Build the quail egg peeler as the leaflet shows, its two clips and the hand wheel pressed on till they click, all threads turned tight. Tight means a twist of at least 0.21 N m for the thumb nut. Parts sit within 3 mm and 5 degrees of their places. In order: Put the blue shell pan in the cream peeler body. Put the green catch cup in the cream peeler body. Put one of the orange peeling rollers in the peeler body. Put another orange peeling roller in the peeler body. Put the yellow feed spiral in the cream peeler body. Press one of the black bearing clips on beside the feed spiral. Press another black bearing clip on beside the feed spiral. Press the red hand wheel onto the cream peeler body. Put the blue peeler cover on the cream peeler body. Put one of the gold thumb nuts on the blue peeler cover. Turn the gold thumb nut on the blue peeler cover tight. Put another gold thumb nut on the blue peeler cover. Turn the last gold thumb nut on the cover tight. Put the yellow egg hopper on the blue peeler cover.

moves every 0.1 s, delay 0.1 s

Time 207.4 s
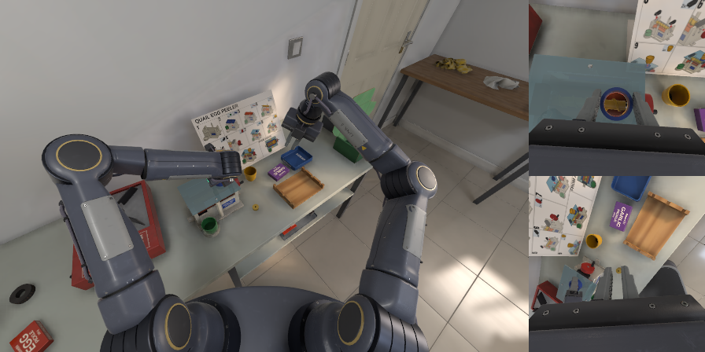C550 R523620383475595517589529465013e589600326 L456656376466582546581500559048e415571314

L500505498
L500504498500500500516
L499502499
hold
L500500499
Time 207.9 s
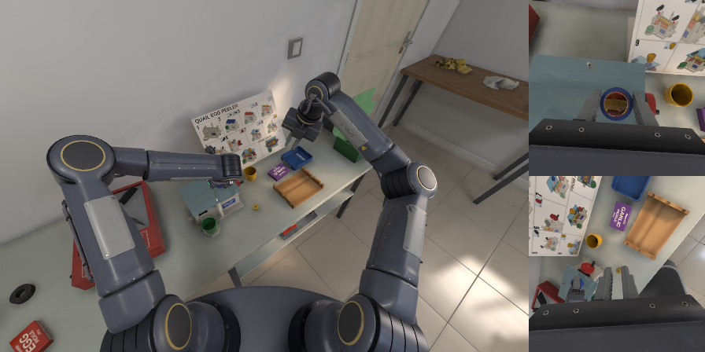C550 R523620383475595518589529465013e589600326 L456658376467582546581500559055e416573315

hold
hold
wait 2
L501488497
L503477494500500500497e498490492
L506469489499500499500e498487489
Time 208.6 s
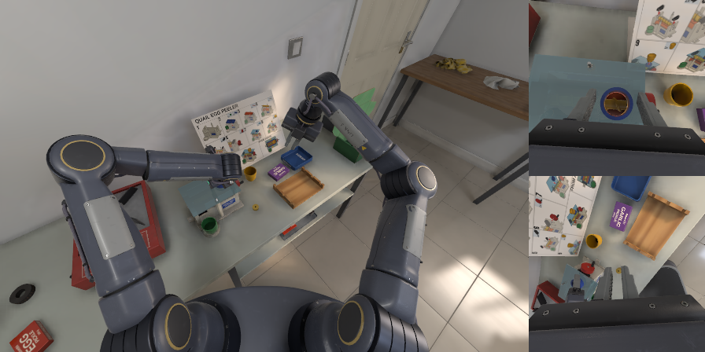C550 R523620383475595517589529465013e589600326 L457657375466582546581500559064e416572314

L510469483497499498500
L517480472494498495495
L524492462491498492494
L527501459489498491500
L529507461488497491497
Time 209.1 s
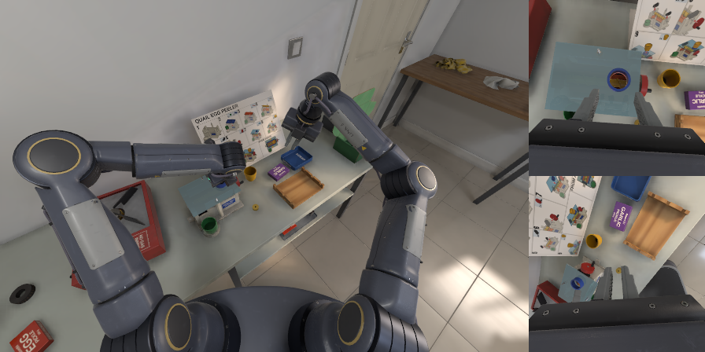C550 R523620383475595517589529465013e589600326 L464645363472588538580499561055e415564308

L530515473488497490500e504514514
L531523487487497490500e505525523
L529531503488497490500
L526533514489498491500
L524534518490498492500
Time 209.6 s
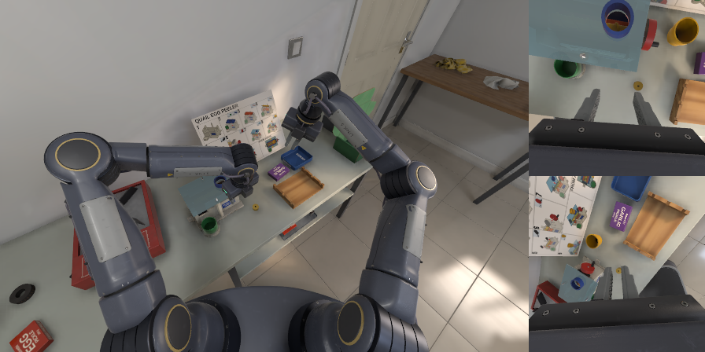C550 R523620383475595517589529465013e589600326 L480655353487598516576499565052e418572317

L522533520492498493497
L518527517494499494500
L513519512495499495500
L507509506
L501502501
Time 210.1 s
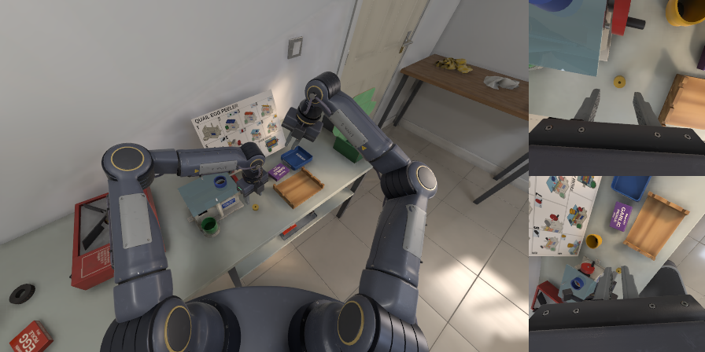C550 R523620383475595518589529465013e589600326 L491671362499600500574501567049e425589327

hold
hold
hold
hold
L500511499
L500523500e501517506
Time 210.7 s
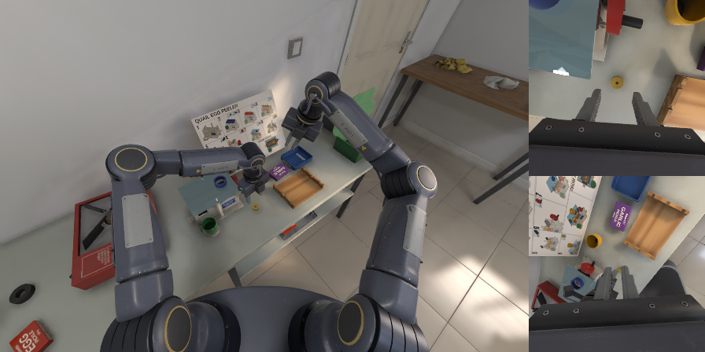C550 R523620383475595518589529465013e589600326 L491671363500600500574500567049e425589328

L500532500
L500533499
L499528499
L499520499
L500510499
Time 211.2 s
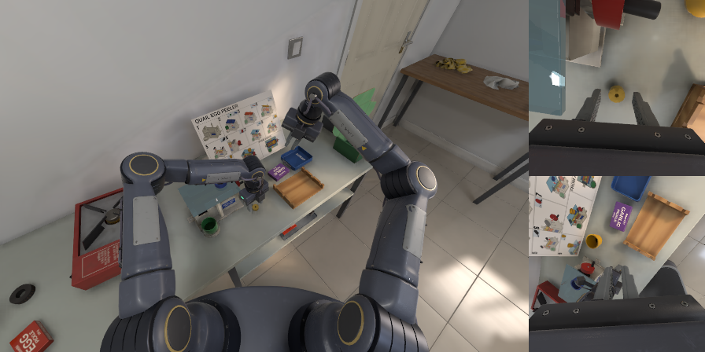C550 R523620383475595517589529465013e589600326 L491687363500600500574500567049e426599331

L500502499
hold
L500499499500500499460
L500499499500500499460
L500499499500500500460
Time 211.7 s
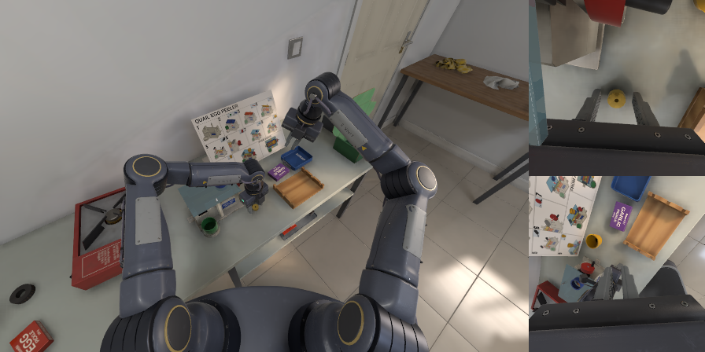C550 R523620383475595518589529465013e589600326 L491690363500600500574500567048e427600331

L500499499500500500460
hold
hold
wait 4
L500487499
L499474497
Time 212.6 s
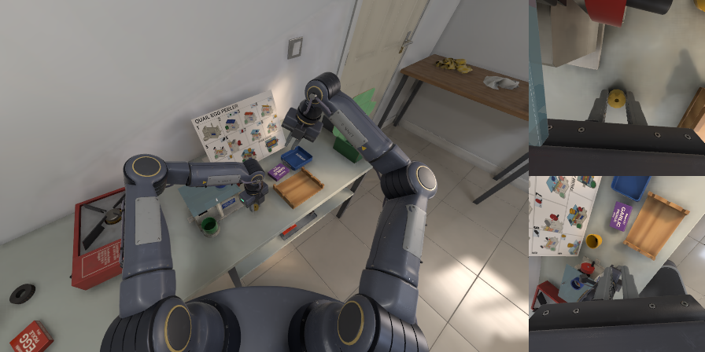C550 R523620383475595517589529465013e589600326 L492690363500600500574500567027e426600331

L494467487500498500500
L488468475500496500500
L483472466500493500500e478476483
L481478462500492500500e476479481
L481483467499492500500
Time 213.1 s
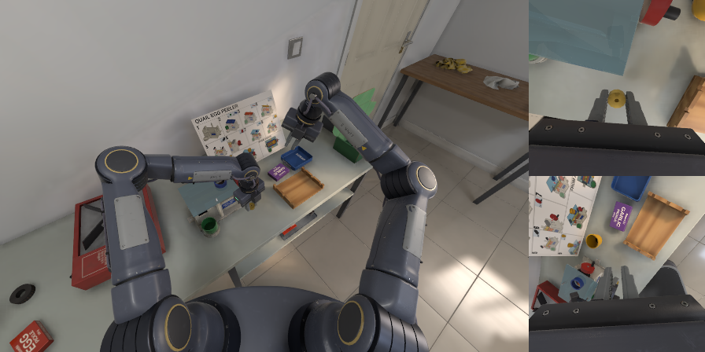C550 R523620383475595517589529465013e589600326 L487674354500600501570499572027e419588325

L484486476499493500500
L488490486499495500500
L491492492500497500500
L488488492500495500500
L484484491500493501500
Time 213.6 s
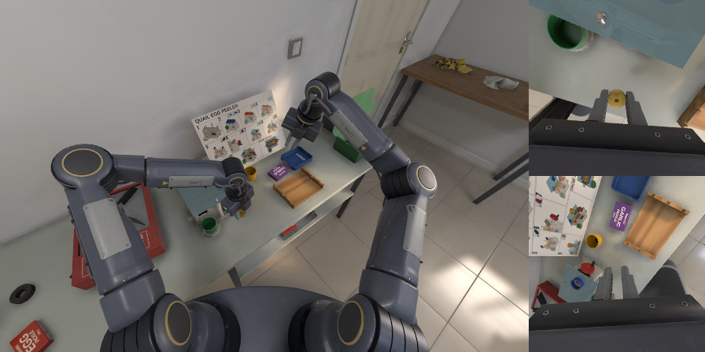C550 R523620383475595517589529465013e589600326 L479668343501600500561499579027e411580317

L485486493500494500500
L488489498500495500500
L488489501499495500500
L487488504500495500500
L483484513500493500500e491497490
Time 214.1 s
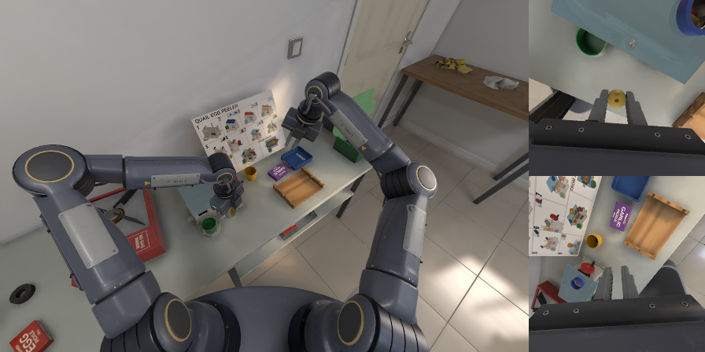C550 R523620383475595517589529465013e589600326 L472661341500600500552500585027e406573309

L479480522500492500500
L480482523500492500500
L485486520500494500500
L492492511500497500500
L497497503
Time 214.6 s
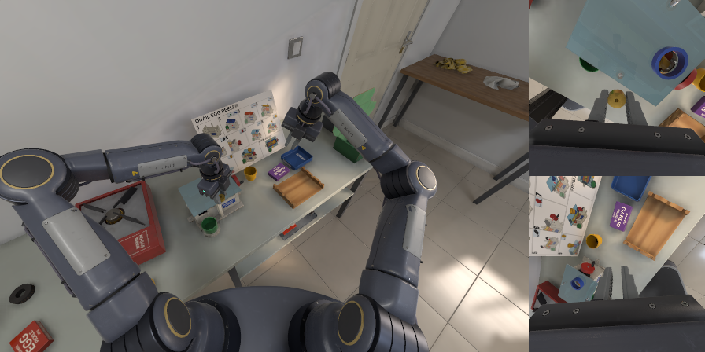C550 R523620383475595517589529465013e589600326 L462652351501600500540500591027e402571305

hold
hold
hold
L492501502
L484503505
L488504504
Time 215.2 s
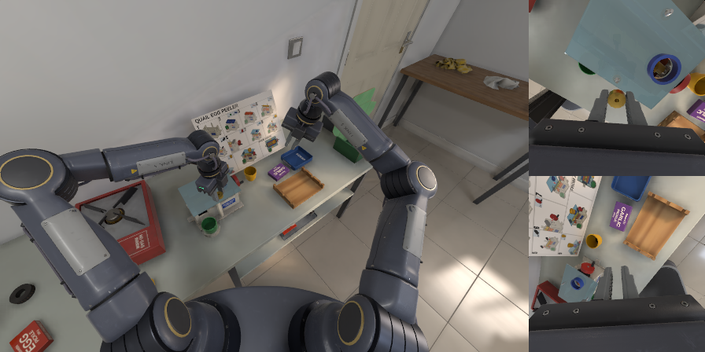C550 R523620383475595518589529465013e589600326 L460652352501600500540500592027e402571304

L496504501501499501500
L500505499
L501506498
L500508499
L500509499
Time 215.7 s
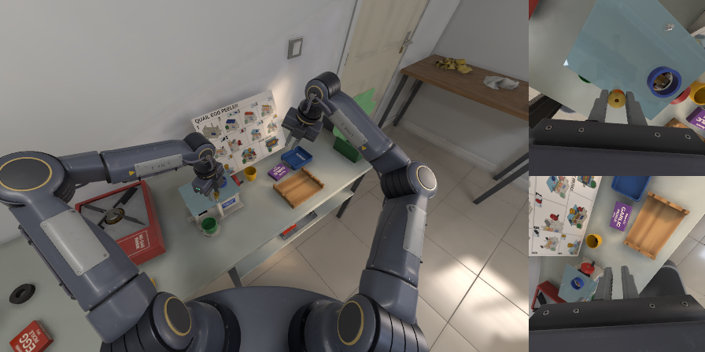C550 R523620383475595517589529465013e589600326 L457655354500600500539500592027e401572304

L500505499
hold
hold
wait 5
L500501500
L500503500500504500500e497508504
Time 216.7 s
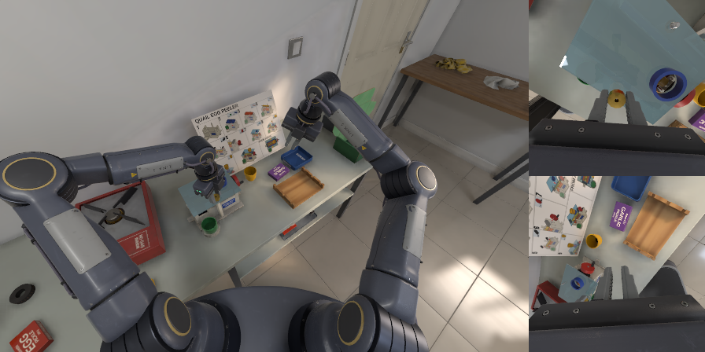C550 R523620383475595518589529465013e589600326 L457657354500600500539500592027e400573305

L499503500500523500500
L499501500500543500500
L499501500500553500500
L499501500501556500500e492517503
L499501499501554500500
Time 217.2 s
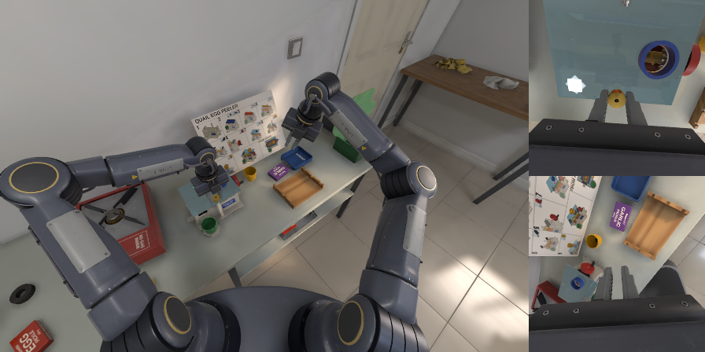C550 R523620383475595518589529465013e589600326 L457658354500600500586500550027e398578306

R499499499 L498501499500554500500
L498501499500554500500e493515503
L498501499500556500500
L497501499500555500500
L497501499500554500500e494515502
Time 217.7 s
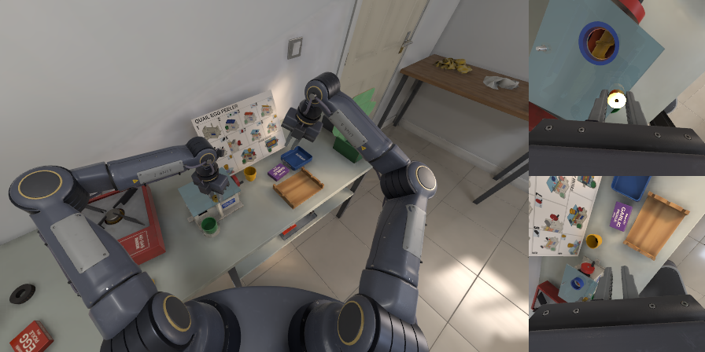C550 R523620383475595518589529465013e589600326 L457658354500600500588500452027e395586308

L496501499500554500500
L496501500500556500500
L496501500500556500500e496514502
L496501500501555500500e496516502
L495501501501555500500e497514502
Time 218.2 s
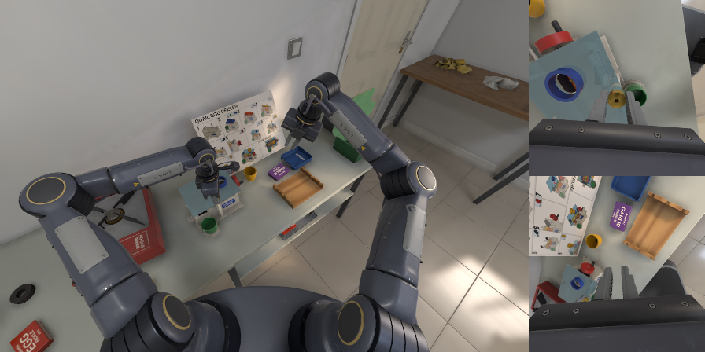C550 R523620383475595518589530465013e589600326 L458658353501600500505499400027e393592309

L495501501501555501500e498511502
L495501502501554501500e499509502
L496501502501555501500e499510502
L497501501501554500500e499511502
L497501500501555500500
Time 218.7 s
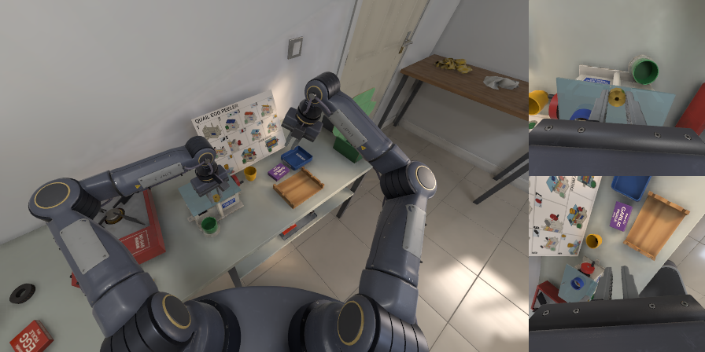C550 R523620383475595517589529465013e589600326 L457658354501600499417500444025e392598310

L497501500502555500500
L497501500502556500510e497510500
L497501500501556500500
L497501500501551500500e499509501
L499501500501532500500
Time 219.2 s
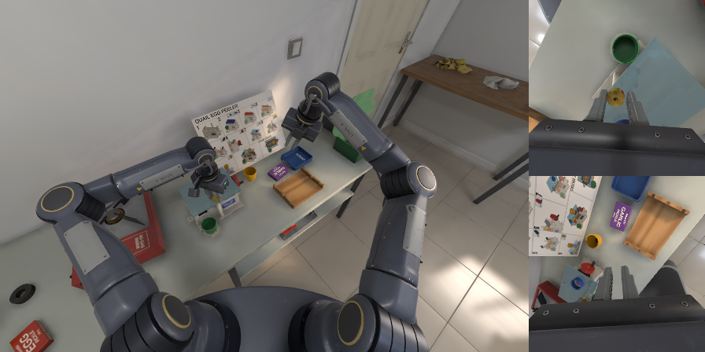C550 R523620383475595518589529465013e589600326 L457659354500600499409500542035e392602311

hold
hold
hold
L500499499500500500500
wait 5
L501499498
hold
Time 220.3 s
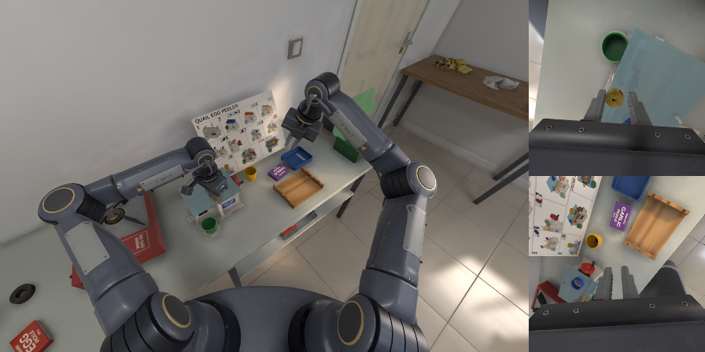C550 R523620383475595517589529465013e589600326 L457659354500600500419500559035e391604311

hold
hold
L500499499500478500500
L500499499500456500500e501496500
L500499499500450500500
L500499499500448500500
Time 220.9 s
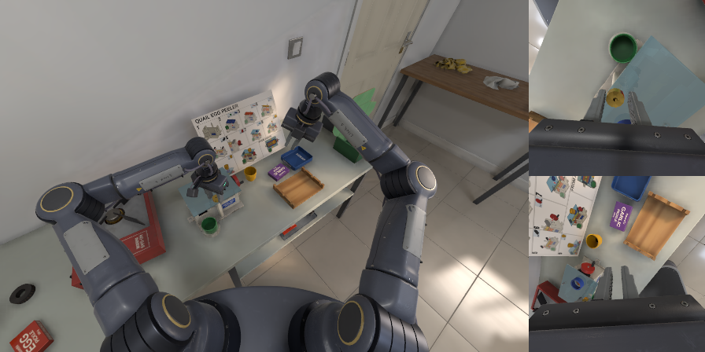C550 R523620383475595517589529465013e589600326 L457659353500600500405500530035e391602310

L500499499500448500500e502493500
L501499499500448500500
L500499500500449500500e502494500
L500499499500448500500
L500499499500448499500
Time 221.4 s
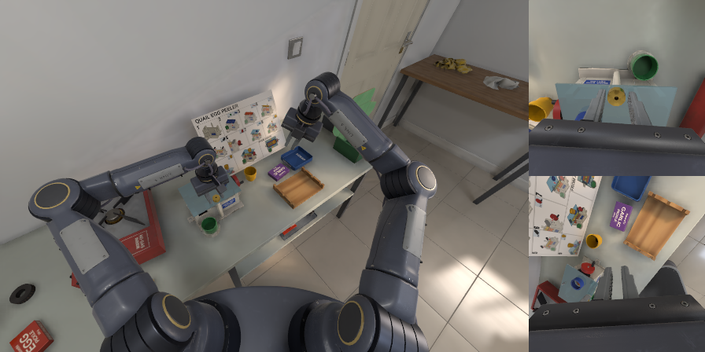C550 R523620383475595517589529465013e589600326 L457658354500600500422500438035e392598310

L501499499500448500500e501493499
L501499499500447500500
L500499499500448500500
L500499499500448500500e503490499
L500499499500448500500
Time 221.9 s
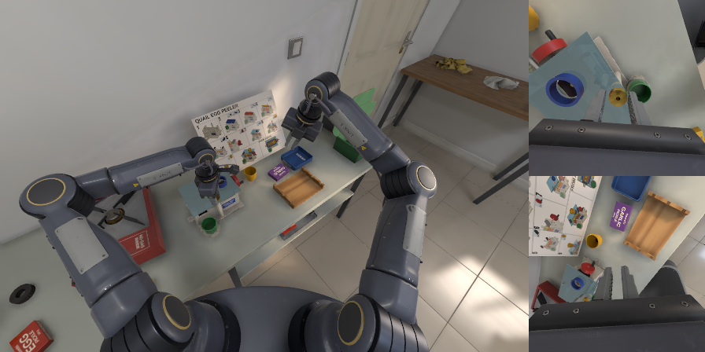C550 R523620383475595517589529465013e589600326 L457658354500600500508500400035e393592308

L500499499500448500500
L500498499500447500500e503491499
L500498499500448500500
L501499499500449500500
L501499499500448500500
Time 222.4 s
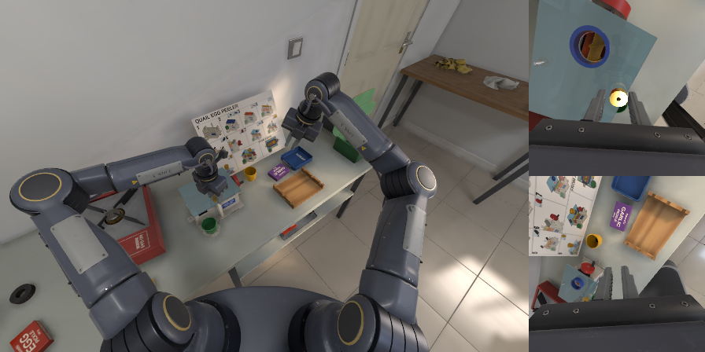C550 R523620383475595517589529465013e589600326 L457658354500600500588500452035e395587307

L500499499500447500500e504490498
L500499499500449500500
L500499499500448500465
L500499499500449500500e506489498
L500499499500451500500
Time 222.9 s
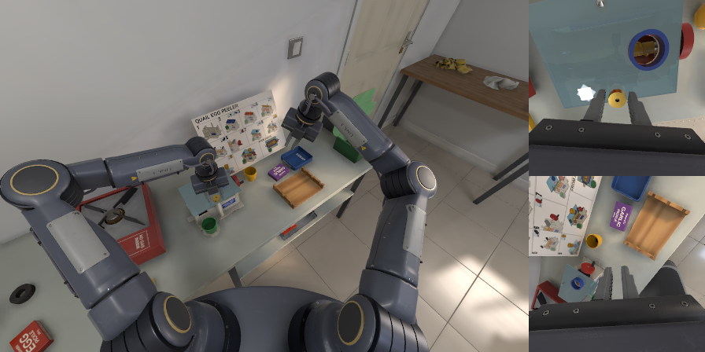C550 R523620383475595517589529465013e589600326 L457658354500600500589500546035e398579306

L500499499500469500500
hold
hold
L500499499500500500500
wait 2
L500499499500522500500
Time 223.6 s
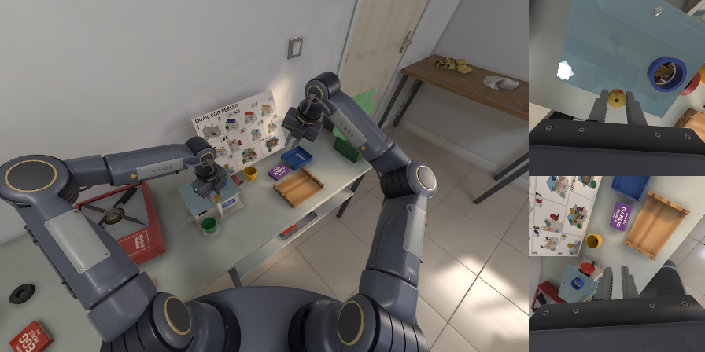C550 R523620383475595517589529465013e589600326 L457658353500600500558500581026e399576305

L500499499500544500500e494514504
L500499499500552500500
L499499499500552500500
L499499499500552500500e494514504
L499499499501551500500
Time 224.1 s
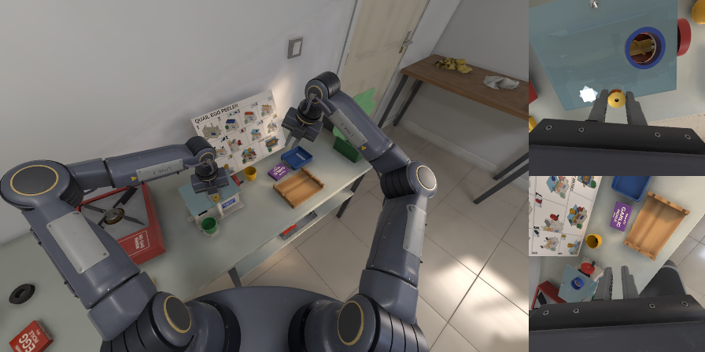C550 R523620383475595517589529465013e589600326 L457658354501600500597499522026e397581306

L499499499501552500500e495514503
L498499499500551500500
L498499499500552500500
L497499499500552500500e495514502
L497499499500553500500
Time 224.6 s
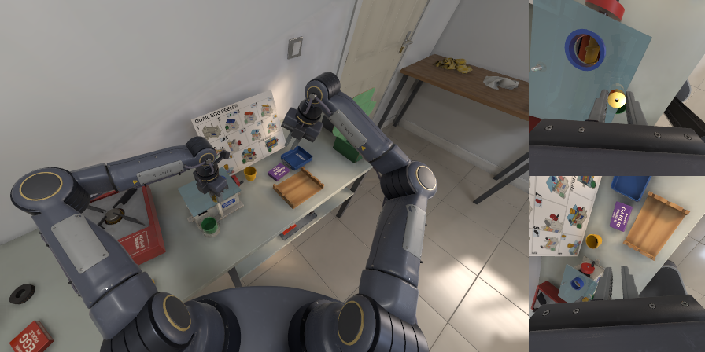C550 R523620383475595517589529465013e589600326 L457658353501600500573499432026e394588308

L497499499501551500500
L497499500501552500500e497512502
L496499500500551501500
L496499500501552501500e498511502
L496499501501551501500e498511502
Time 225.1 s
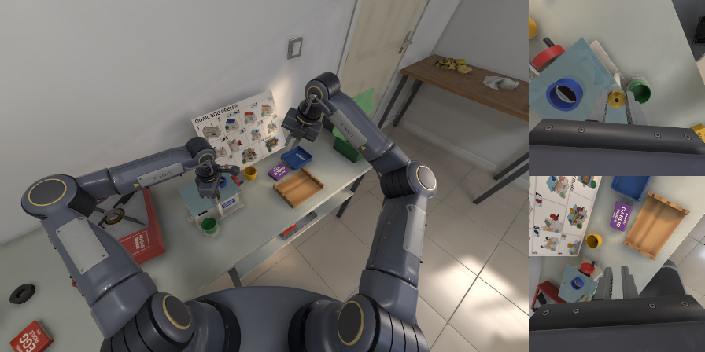C550 R523620383475595518589529465013e589600326 L458658353501600499483500401026e392594309

L497499501501552501500e499509502
L498499500501552500500
L498499500501551500500e500508502
L498499500501552500500
L498499500501551500500e500508502
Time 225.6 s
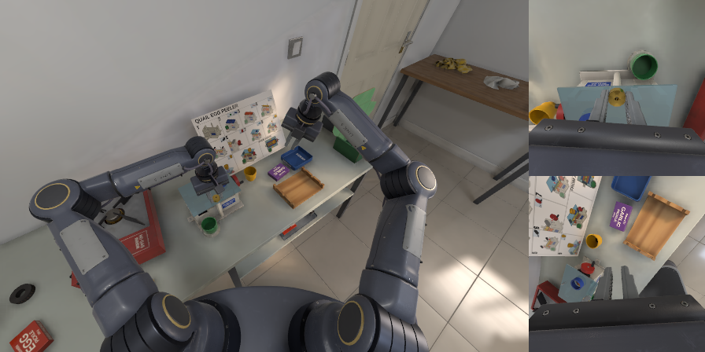C550 R523620383475595517589529465013e589600326 L457658353501600499408500460025e392599310

L498499500501552500510
L498499500501551500500e500509502
L498499500501548500500
L499499500501530500500
L501499499501510500500
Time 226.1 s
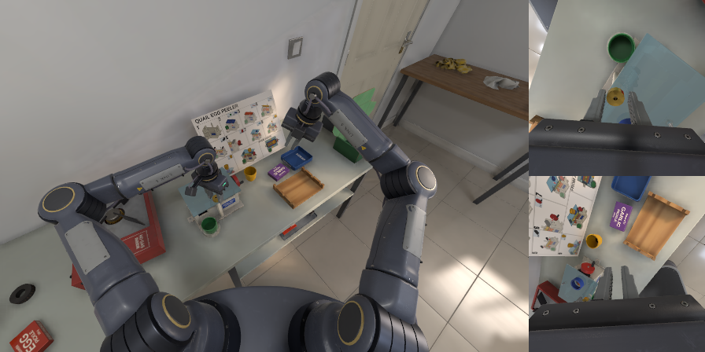C550 R523620383475595517589529465013e589600326 L457658354500600499415500552035e392603311

hold
hold
hold
hold
L500499499500478500500e501501501
L500499499500456500500
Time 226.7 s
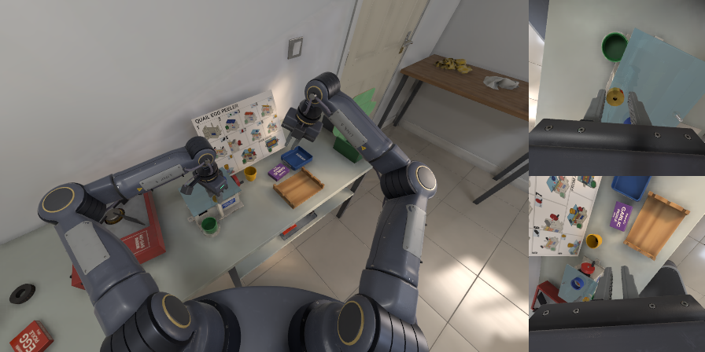C550 R523620383475595517589529465013e589600326 L457658354500600500417500556035e392603311

L500500499500450500500
L500499499500449500500e500494499
L500499499500447499500
L501500499500448499500
L500500499499449500500e502493500
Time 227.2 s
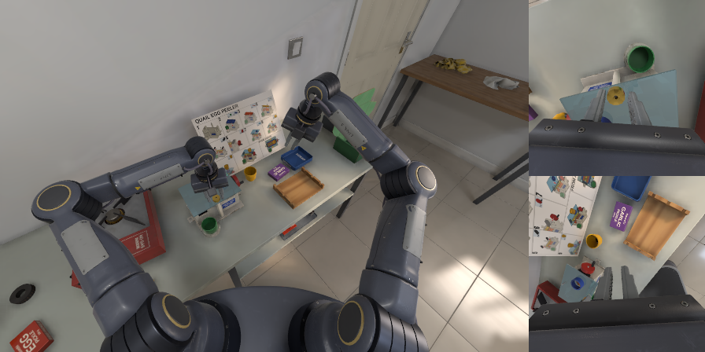C550 R523620383475595518589529465013e589600326 L457658354501600500407501463035e392600310

L500499499499449500500
L500499499500449500500e502492499
L501499499500448500500
L501499499500448500500e502492499
L500499499500448500500
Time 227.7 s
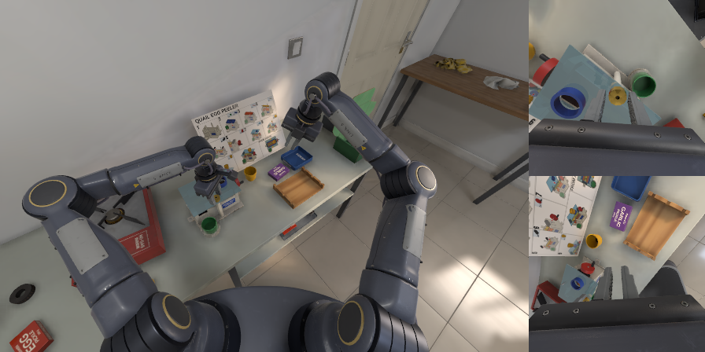C550 R523620383475595517589529465013e589600326 L457658354501600500478500403035e392595309

L500499499500448500500e502492499
L500499499500449500500
L500499499500449500500
L500499499500449500500e504490499
L500499499499447500500
